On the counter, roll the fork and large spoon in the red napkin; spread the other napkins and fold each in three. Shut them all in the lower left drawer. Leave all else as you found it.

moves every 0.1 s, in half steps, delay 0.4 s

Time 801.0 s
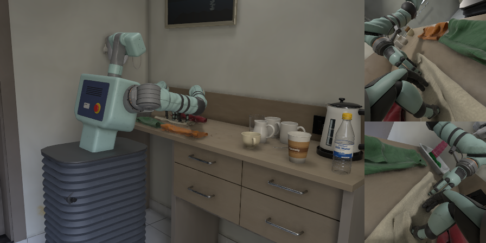C511 R506599756500600501432499573043t512512604i518568605m503568605e520563668 L486598776500600500431500573044t513489605i518432605m503434605e402560777

R524500458 L523498459
R524500458 L523498459m500498500
R524500458 L524498460
R523500459 L524498460
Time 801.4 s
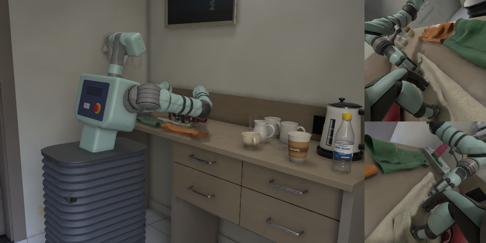C511 R511599747500600501431499573044t512512605i518568605m503568605e526565660 L491599768500600500432500573044t513489605i518432605m504433605e406561776

R523500459t501498500 L521498460t500499500
R523500459e517498464 L521498460m499499500
R524500458t501498499 L521498460
R524500458 L521496460m499499501
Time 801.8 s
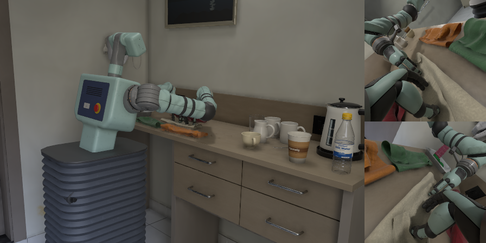C511 R516599739500600501432500573043t512511605i518567605m503568605e530566652 L497599759500600500431500573045t513489605i518432605m504432605e410561774

R523500459 L522498462
R523500459 L522498462e529494488
R523500459 L521498460m501500500
R521500457 L521498460
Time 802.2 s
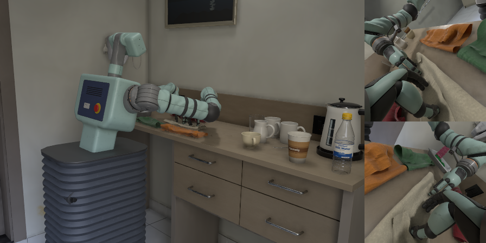C511 R521599730500600501432500573044t513511604i518567605m503568605e534565643 L502598751500600500432500573044t513489605i518432605m503432605e415561772

R523500459t499500500 L522498462
R523500459 L522498462
R523500459 L521498460
R523500459 L520498462
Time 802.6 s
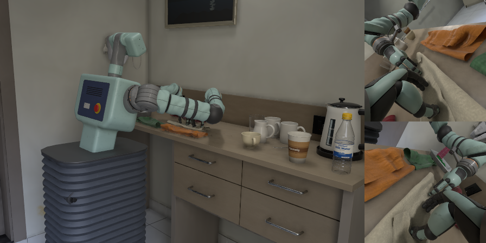C511 R526599722500600501432499573045t513510604i518567605m503568605e536565635 L507598742500600500432500573044t513489605i518432605m504432605e421560769

R523500459t500500501 L520498462m499500500
R521500460i500501500 L521498463
R519500464t500500501 L519498467
R516500470 L515498471
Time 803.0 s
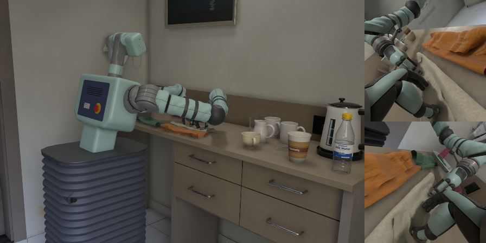C511 R531599713500600501432499573044t512510604i518567605m503568605e538565627 L512599734500600500432500573044t513489605i518432605m504433605e426560766

R512500474i500499500 L511498477
R508500482 L508498485m500499500
R505500490 L502498490
R502500493t501498500m501500500 L499498496
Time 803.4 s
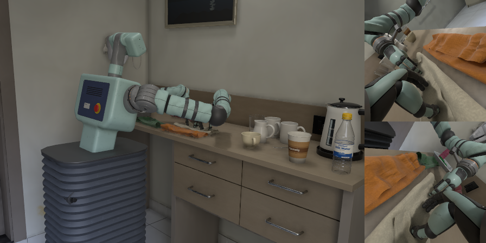C511 R535599706500600501432499573043t512512605i518568605m503568605e539564620 L516599726500600500432500573044t513489605i518432605m503433605e432560762

hold
R499500498t501498499 Lm501499501
hold
hold
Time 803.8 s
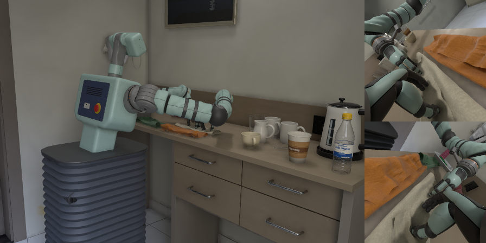C511 R537599703500600501431500573043t512512605i518567605m503568605e539564618 L518599724500600500432500573044t512489605i518432605m503432605e433560761

Rm499500500
R499496498 L497494500
R499490498i500501500 L497488500
R499480498 L497482500
R499474498t500501500 L496476501m500501499
R497472497i500499500 L496474501
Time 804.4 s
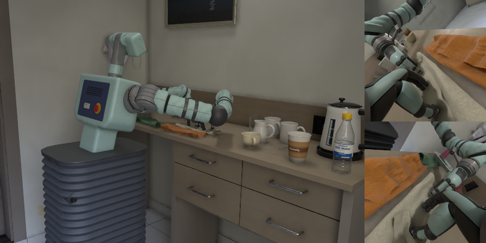C511 R537599703500600501431499573044t513510604i518567605m504568605e539564618 L518598724500600500432500573044t512489605i518432605m504432606e433560761

R496472498i500499500 L496474501
R497476500 L496476501
R500480500 L496480501
R499484498 L496484501
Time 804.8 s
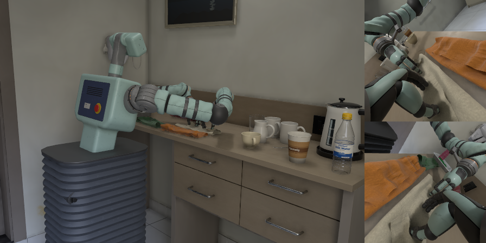C511 R537595703500600500432500573045t513510604i518568605m503568605e539562618 L518595724500600500432500573044t513489605i518432605m504432605e433558761

R497490500
hold
hold
hold
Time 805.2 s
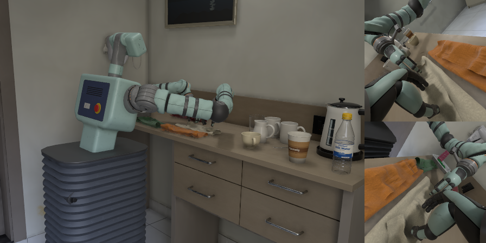C511 R537590703500600500431500573044t513511604i518567605m503568605e540559618 L517590725500600500432500573044t513489605i518432605m504433605e433555762

hold
L496498501
R496498501 L494498502
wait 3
R497494503500504500500t499496500i500505500m500504500 L495494504500498500500t500505500i500496500m499495500
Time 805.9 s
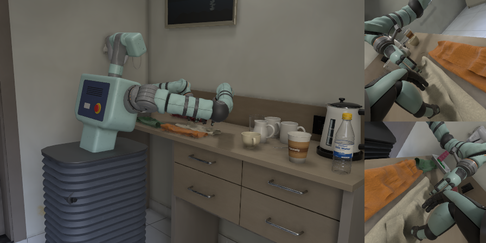C511 R537590703500600500431500573044t513511604i518567605m503568605e540559618 L517590725500600500432500573044t513489605i518432605m504433605e433555762

R497490505500506500500t499490500i500510500m500510500 L494492511500494500500t500510500i500490500m499490500
R497486508498510501500t500485500i500515500m500515500 L489488521498490501500t500515500i500486500m500485500
R496482514498516501500t500485500i500512500m500515500 L487482530498484501500t500515499i500488500m500485500
R497478521498522501500i500508500 L483476541498478501500
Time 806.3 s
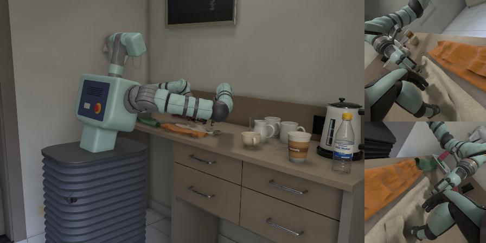C511 R537590703500600500432500573044t513511604i518567605m503568605e540559618 L517590725500600500431500573044t513489605i518432605m504433605e433555762

R498474525498526501500i500505500 L480474550498474501500i500495500
R497472527498530501500t500498500 L478472554498472501500
R495470528500530503500 L478470557496470501500t500501500
R497470530500530503500 L478472557496470501500
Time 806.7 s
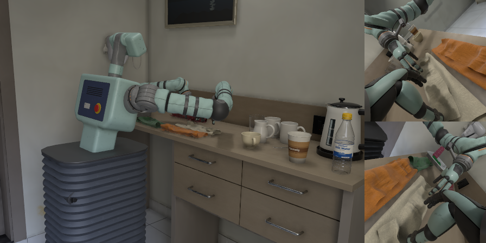C511 R537587706499600500440500580074t513496604i518582605m503583605e540558619 L515587730499600499424500566074t512504604i518418605m503417605e430554765

R498472531500530503500 L478474557497470503500
R493476535500530503500 L479478555498470501500
R490482538501530502500 L481482554497470500500
R487488543503530500500 L481488554497470497500
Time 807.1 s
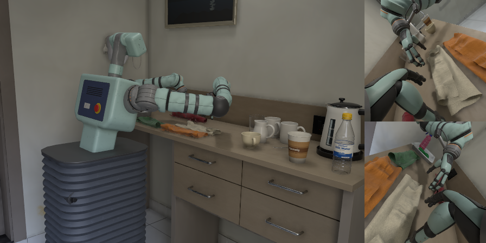C511 R537581713496600499462500592081t513492604i518586605m503586605e540553622 L510581744499600496411501545081t512507604i518414605m503414605e420549772

R486492547504530502500 L481492554497470497500
R485492550505530503500 L482494553497470497500
R484494551504530502500 L484494551497470497500
R484494551504530502500 L484494551497470497500
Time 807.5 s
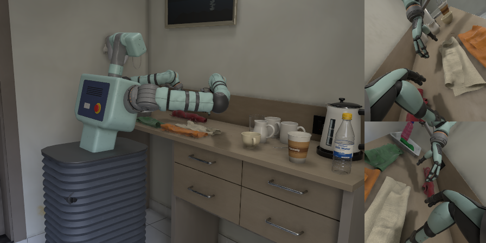C511 R535578722494600500484499599081t513492604i518586605m503586605e540550628 L507578757500600494403502523081t512507604i518414605m503414605e412546775

R484496551504530502500 L482496553497470497500
R484496549504530502500 L482496553497470497500e478490506
R483494550504530502500 L484496551497470497500
R484496551505530503500 L484496549500470497500
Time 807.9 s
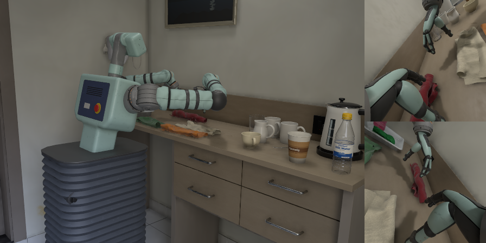C511 R532577734492600504507496600081t513492604i518586605m503586605e539549637 L503577769504600491400504499081t512507604i518414605m503414605e405545777

R484498551505530503500 L486498547500470497500
R485500553504530502500 L490500546497470497500
R488504556503530500500 L496502544497470497500
R488506559506530500500 L500504537499470496500
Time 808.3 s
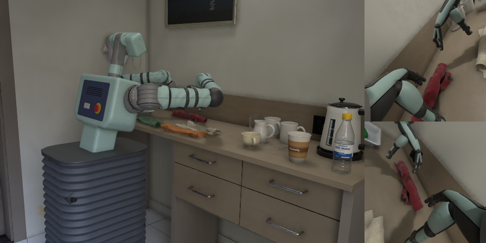C511 R529577746492599509530494595081t513492604i518586605m503586605e536548647 L500577781508599491403506476081t512507604i518414605m503414605e400542779

R488508559506530500500 L503508534500470494500
R488510559504528499500 L505510533500472497500
R489508557504528499500 L507508529500474497500
R491508548503524500500 L505506524502476496500
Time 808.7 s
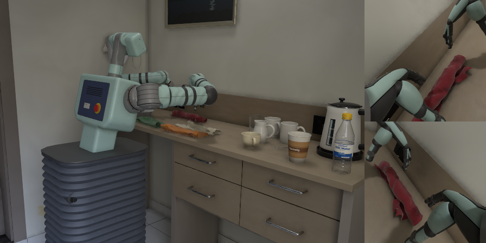C511 R526578759493599513552492585081t513492604i518586605m503586605e529547660 L499578791513599492411508454081t512507604i518414605m503414605e398542779

R492506536503518500500 L503504519500480497500
R494502524504512499500 L502502511502488499500
R496500511502508499500 L501500504502494499500
R498500501 L502498499500496500500
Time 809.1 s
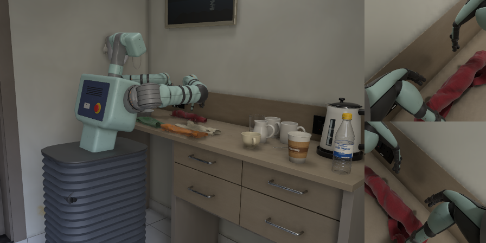C511 R524581772495599517568491573081t513492604i518586605m503586605e519546673 L501581798517598494423510437081t512507604i518414605m503414605e400543779

hold
hold
hold
hold
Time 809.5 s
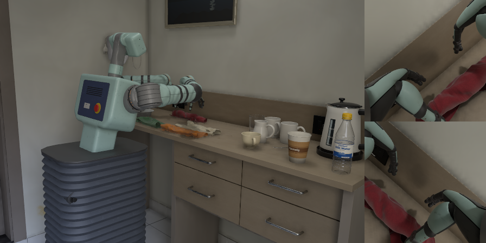C511 R524581776497598518573490568081t513492604i518586605m503586605e514546677 L501582800518598495427510432081t512507604i518414605m503414605e401544778

hold
R500496494 L500496494
hold
R500496494
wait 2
R499502498 L499500498
